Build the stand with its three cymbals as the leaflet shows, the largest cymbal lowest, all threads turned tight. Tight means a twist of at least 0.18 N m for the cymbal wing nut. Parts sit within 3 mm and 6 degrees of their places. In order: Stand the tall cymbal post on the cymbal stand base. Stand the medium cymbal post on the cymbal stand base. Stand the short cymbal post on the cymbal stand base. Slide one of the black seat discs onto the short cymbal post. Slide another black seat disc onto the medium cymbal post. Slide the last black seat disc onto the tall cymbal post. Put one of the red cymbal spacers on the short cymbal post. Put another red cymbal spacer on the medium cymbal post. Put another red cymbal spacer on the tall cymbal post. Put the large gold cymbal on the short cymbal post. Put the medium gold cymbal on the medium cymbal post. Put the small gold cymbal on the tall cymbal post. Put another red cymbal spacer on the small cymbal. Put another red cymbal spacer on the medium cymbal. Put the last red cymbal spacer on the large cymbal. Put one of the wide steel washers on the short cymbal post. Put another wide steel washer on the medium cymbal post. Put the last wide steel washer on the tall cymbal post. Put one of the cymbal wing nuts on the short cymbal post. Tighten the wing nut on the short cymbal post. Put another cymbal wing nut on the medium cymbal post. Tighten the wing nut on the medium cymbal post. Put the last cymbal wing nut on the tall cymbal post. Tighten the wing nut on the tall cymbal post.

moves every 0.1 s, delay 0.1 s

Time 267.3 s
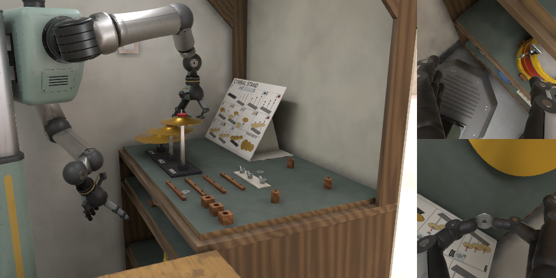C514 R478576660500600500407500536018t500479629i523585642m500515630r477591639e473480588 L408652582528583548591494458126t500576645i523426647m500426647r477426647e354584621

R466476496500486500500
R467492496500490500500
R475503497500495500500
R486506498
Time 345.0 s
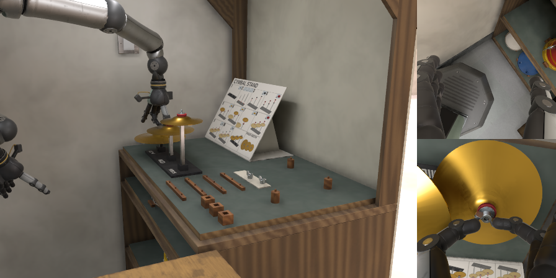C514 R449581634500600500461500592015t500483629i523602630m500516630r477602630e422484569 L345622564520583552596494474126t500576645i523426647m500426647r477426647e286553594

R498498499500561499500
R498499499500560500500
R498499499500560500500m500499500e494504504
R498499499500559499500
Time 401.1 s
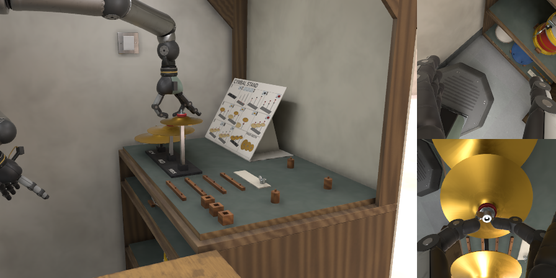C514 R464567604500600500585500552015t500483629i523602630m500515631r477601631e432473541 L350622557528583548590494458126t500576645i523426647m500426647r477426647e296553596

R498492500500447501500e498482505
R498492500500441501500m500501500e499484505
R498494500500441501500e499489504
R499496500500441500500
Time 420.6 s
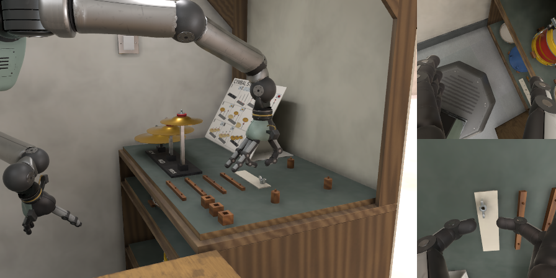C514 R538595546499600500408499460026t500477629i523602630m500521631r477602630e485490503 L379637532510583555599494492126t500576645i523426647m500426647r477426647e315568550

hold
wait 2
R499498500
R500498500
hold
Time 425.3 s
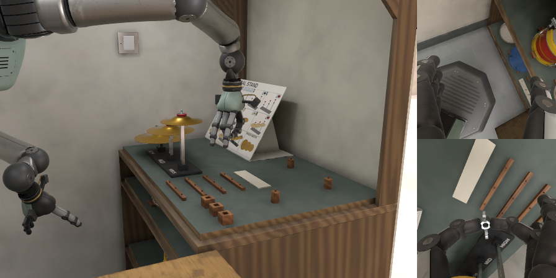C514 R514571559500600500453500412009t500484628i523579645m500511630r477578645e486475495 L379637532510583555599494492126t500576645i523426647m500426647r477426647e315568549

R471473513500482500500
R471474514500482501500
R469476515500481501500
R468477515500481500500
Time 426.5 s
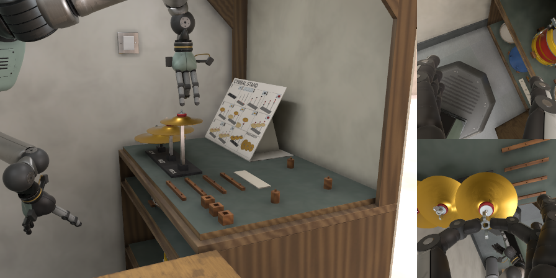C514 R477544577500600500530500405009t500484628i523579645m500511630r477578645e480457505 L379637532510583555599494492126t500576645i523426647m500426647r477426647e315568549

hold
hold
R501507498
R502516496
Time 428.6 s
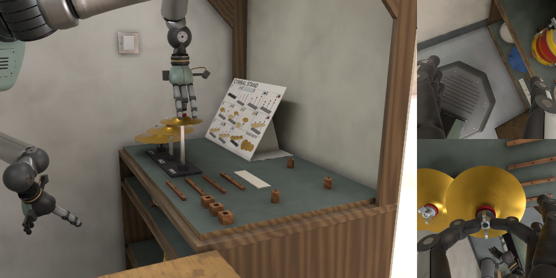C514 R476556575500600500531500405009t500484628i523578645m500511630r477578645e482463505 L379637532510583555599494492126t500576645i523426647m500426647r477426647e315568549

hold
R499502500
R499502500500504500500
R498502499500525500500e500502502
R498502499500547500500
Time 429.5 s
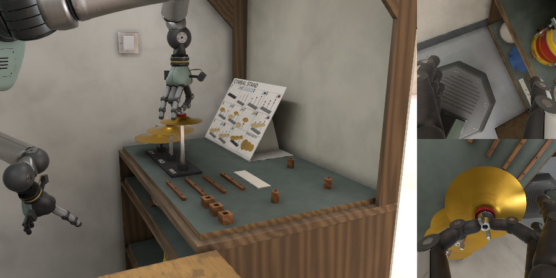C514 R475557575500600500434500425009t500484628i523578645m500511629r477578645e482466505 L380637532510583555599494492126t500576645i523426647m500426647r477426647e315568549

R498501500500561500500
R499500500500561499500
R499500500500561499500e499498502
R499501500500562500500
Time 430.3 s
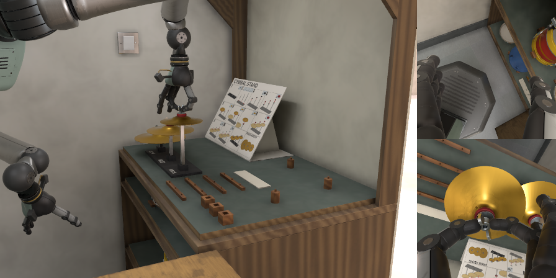C514 R475557576500600500441500580009t500484628i523578645m500511629r477578645e482465505 L379637532510583555599494492126t500576645i523426647m500426647r477426647e315568549

R499500500500536500500
R499500499500513500500
hold
hold
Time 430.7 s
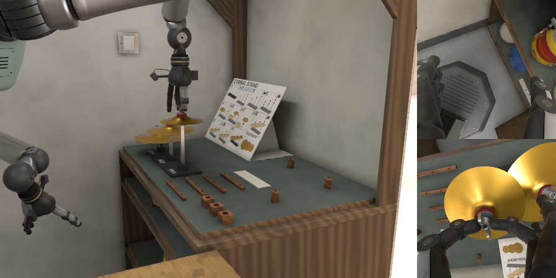C514 R475557576500600500470499595009t500484628i523578645m500511629r477578645e482466505 L379637532510583555599494492126t500576645i523426647m500426647r477426647e316568549

R499499499t500506498m500491496
R499497499t500502499m500497499
R500492499t500499500m500499500
R500487499500496500500m500500499e496487502
R500486499500475500500t500499499m500501499e494480502
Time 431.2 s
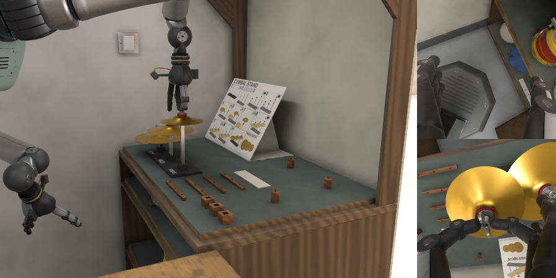C514 R476555575499600500468500595010t500483628i523578645m500511630r477578645e482464505 L380637532510583555599494492126t500576645i523426647m500426647r477426647e315568549

R499487499500452500500i500502499r500502499e495484502
R498490500500441500500t500500501i500512494m500503501r500513493e496488501
R499493500500440500500t500500501i500514492m500503501r500514492e496490502
R499496499500440500500i500517490r500514492e498495501
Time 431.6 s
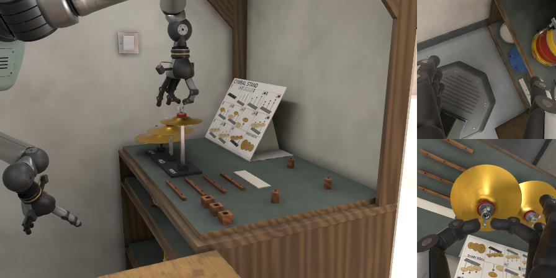C514 R476551575500600500410500544013t500483629i523587640m500514630r477587640e480457505 L379637532510583555599494492126t500576645i523426647m500426647r477426647e315568549

R499497500500440500500i500514490m500502501r500513491e499497501
R498499499500439500500i500510493r500510492
R498499500500440500500i500506495r500507494e496491503
R498499500500439500500
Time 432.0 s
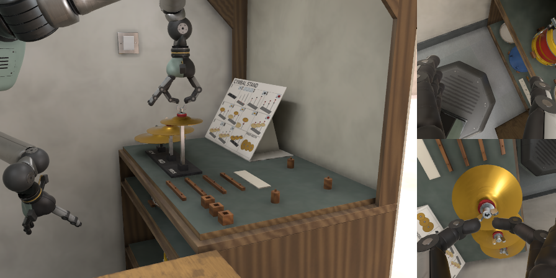C514 R476550575500600500410500457015t500483629i523601630m500515630r477599632e479455505 L379637532510583555599494492126t500576645i523426647m500426647r477426647e316568549

R498499500500441500500
R499503499500448501500r500503497e501504501
R499507499500460501500e504511501
R499507499500487500500e504511501
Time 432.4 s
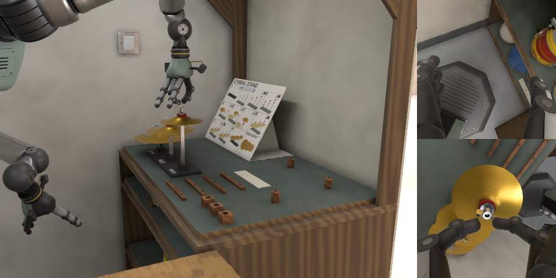C514 R476552575499600500464500407015t500483629i523602629m500515630r477600631e479456506 L379637532510583555599494492126t500576645i523426647m500426647r477426647e315568549

R499504499500515499500r500503497e503508501
R499504499500539499500e503508500
R499503499500554500500t500499502e503509500
R499503499500560500500e502506499
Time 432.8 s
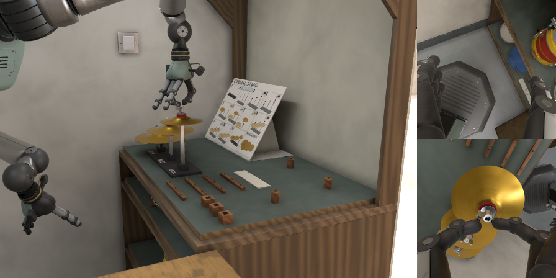C514 R476552576500600500426500433013t500484627i523602629m500515630r477600631e480459505 L379637532510583555599494492126t500576645i523426647m500426647r477426647e316568550

R499503498500561500500t500498503
R498503498499562500500m500500501e502507501
R498502499499562500500t500497504
R498503500500561500500
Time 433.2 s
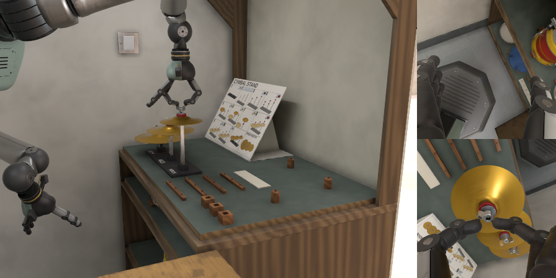C514 R476552575500600500401500515013t500484627i523602629m500515630r477600631e481461505 L379637532510583555599494492126t500576645i523426647m500426647r477426647e316568550

R499503499500562500500t500496504e502508500
R499503498499562500500m500501501
R499503499500561500500t500496505e500503502
R499503499500562499500t500495505e500500500
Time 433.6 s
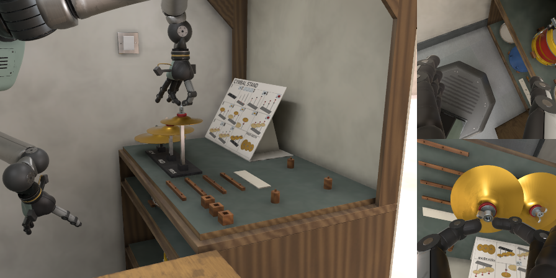C514 R476552575500600500451500587013t500484627i523602629m500515631r477600631e482463505 L379637532510583555599494492126t500576645i523426647m500426647r477426647e316568549

R499503499500557500500e499497501
R498503499500536500500t500495505
hold
Rt500494505
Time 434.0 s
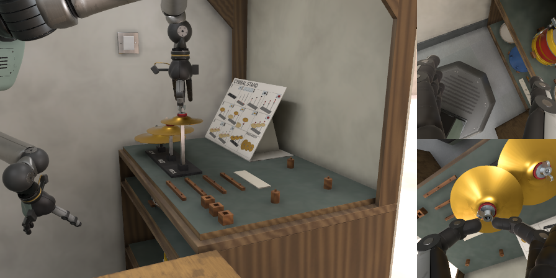C514 R476552575500600500503500600013t500484628i523602629m500515631r477600631e481462505 L379637532510583555599494492126t500576645i523426647m500426647r477426647e316568549

R499503499500501500500
R499503499500497500500
R499501499500476500500t500494505
R499498499500453500500t500495505e498493500
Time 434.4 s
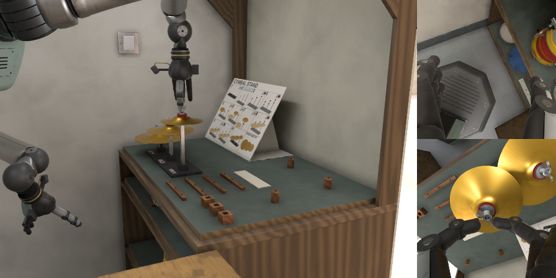C514 R476552575500600500488500599016t500482629i523602629m500516631r477600631e481461505 L379637532510583555599494492126t500576645i523426647m500426647r477426647e316568549

R499496499500443500500m500500499
R499493500500440500500t500501499
R498494499500440500500t500504497e496489501
R498496499501439500500t500504496e496489501
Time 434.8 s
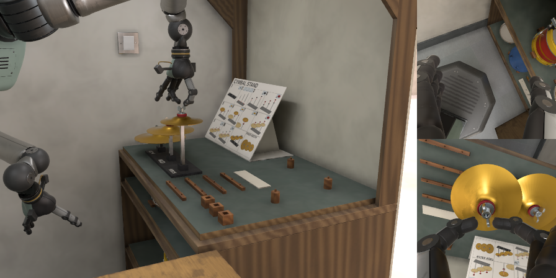C514 R476550575500600500416500554018t500480631i523602629m500516630r477600631e480457505 L379637532510583555599494492126t500576645i523426647m500426647r477426647e315568549

R498498500500440500500e497492502
R499499500500441500500
R499500500500439501500
R499499499500439501500
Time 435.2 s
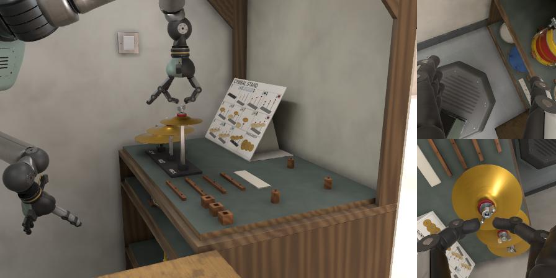C514 R476550575500600500405500467015t500483629i523602629m500516630r477600631e479455505 L379637532510583555599494492126t500576645i523426647m500426647r477426647e316568549

R499499499500441500500
R498498500501441500500e500502501
R498499499500440500500
R499500499500441500500
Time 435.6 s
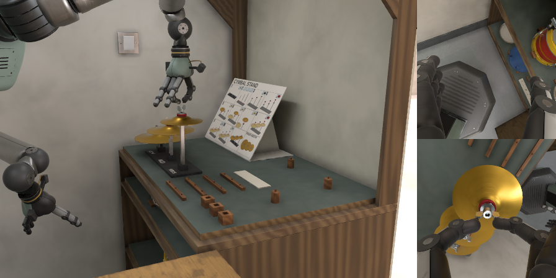C514 R476550575500600500466500406015t500483629i523602629m500516630r477600631e478454505 L379637532510583555599494492126t500576645i523426647m500426647r477426647e315568549

R498503500500446500500e502505501
R498507499500458500500
R499507499500491500500
R499504500500527500500
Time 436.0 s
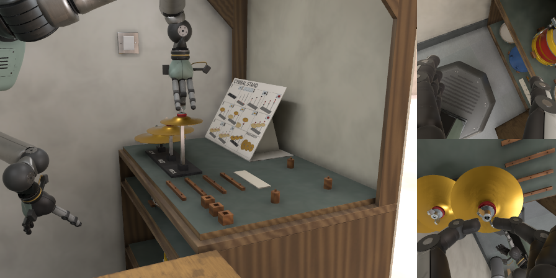C514 R476553575500600500518500402015t500483629i523602629m500516630r477600631e479456506 L379637532510583555599494492126t500576645i523426647m500426647r477426647e315568549

R498501499500549500500
R498500499500557499500
R499499499500560499500e502506500
R499499499500561499500t500499500m500499500r500502498
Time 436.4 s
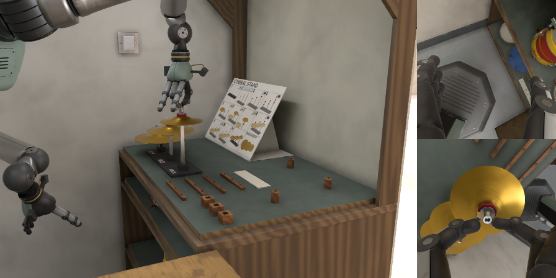C514 R476553575500600500442500418016t500483629i523602629m500516630r477600631e481459505 L379637532510583555599494492126t500576645i523426647m500426647r477426647e315568549

R499499500500560499500t500501499i500498502m500496498r500501499e501504501
R499499500500561500500t500504498i500494505m500493497r500498502
R498499500500560500500r500495504
R498499499500560499500i500494505m500495498r500493505e502506500
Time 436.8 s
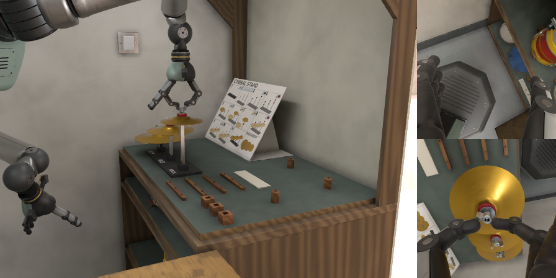C514 R476553575500600500400500495012t500484628i523598633m500513629r477597634e482462505 L379637532510583555599494492126t500576645i523426647m500426647r477426647e315568549

R499499499500560499500t500502499i500494505m500498499
R499499499500561500500t500501500i500494505m500499500r500496503e499497501
R499499500500560500500i500499501r500497502
R498498500500560499500i500503498m500500501r500499500
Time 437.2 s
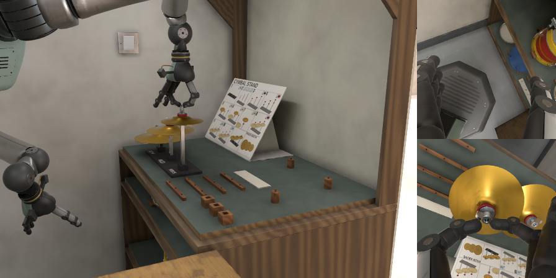C514 R476553575500600500434500575011t500484628i523593638m500513630r477591638e482463505 L379637532510583555599494492126t500576645i523426647m500426647r477426647e316568549

R498499499500559499500i500505496r500503498e499499501
R499499499500557500500i500504496r500505496e498495501
R498499499500535500500t500500501i500504496r500505496
R498499500500512500500i500505496r500504497
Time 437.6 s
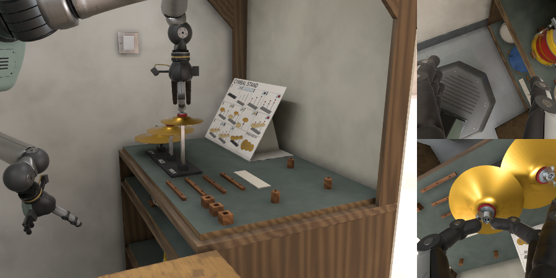C514 R476553575500600500502500600011t500484629i523594636m500513630r477594636e481462505 L379637532510583555599494492126t500576645i523426647m500426647r477426647e315568549

R499499500500502500500m500501500r500504497
Rr500503497
R498499499500496500500i500503497r500502498
R498496499500475500500t500499500i500502498m500501500r500502498
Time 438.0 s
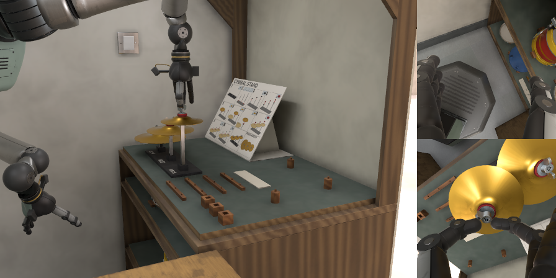C514 R476553575500600500502500600012t500484629i523599632m500514631r477598632e481462505 L379637532510583555599494492126t500576645i523426647m500426647r477426647e315568549

R498493499500452500500r500502499e497490501
R498491500500441500500m500501500r500504497
R499492500500440500500
R499495500500440501500e497492501
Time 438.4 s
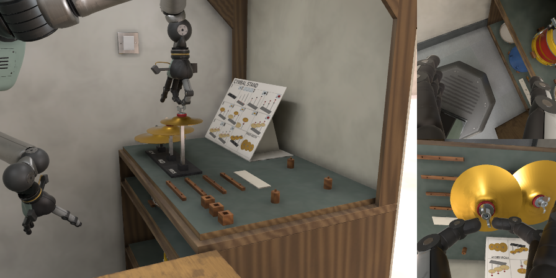C514 R476551575500600500430500572014t500483629i523598633m500515631r477602630e480459505 L379637532510583555599494492126t500576645i523426647m500426647r477426647e315568549

R499498500500440501500e497492502
R499499500500440500500
R498499499500439500500e497493502
R498499499501439500500
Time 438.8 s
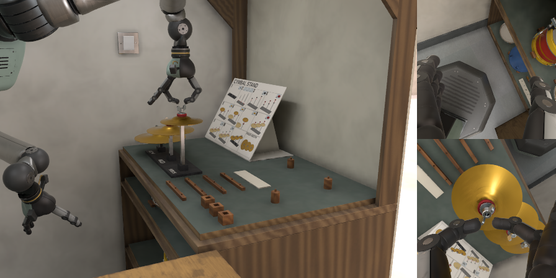C514 R476550575500600500401500489014t500483629i523598633m500515631r477603629e479455505 L380637532510583555599494492126t500576645i523426647m500426647r477426647e316568549

R499499500501441500500
R499499499500440500500
R498498500500440500500e499499502
R498499499500440500500e502505501
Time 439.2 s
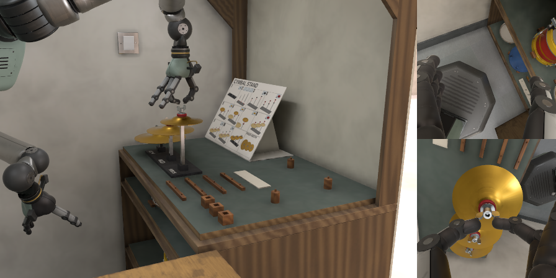C514 R476550575500600500446500416014t500483629i523598633m500515631r477603629e478454505 L379637532510583555599494492126t500576645i523426647m500426647r477426647e315568549

R499500499500441500500
R499503499500446500500e501505502
R498507499500457500500
R498507500500491500500
